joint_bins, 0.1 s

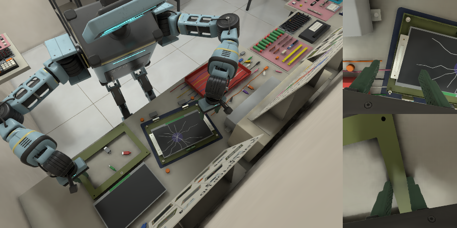R joints 119 70 -93 99 88 -85 19, 499 -433 21, 0 -1 -100, 19 -98 1, 26. L joints 138 36 -107 91 103 -83 47, 565 200 97, 0 0 -100, -9 -100 0, 70. Torso joints 332. Base. Camera 899 -174 907, -45 24 -86, 52 86 -4

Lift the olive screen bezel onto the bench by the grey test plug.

128 128 128 128 128 128 128 102 128 128 128 128 128 128 128 163 128 128 128 128
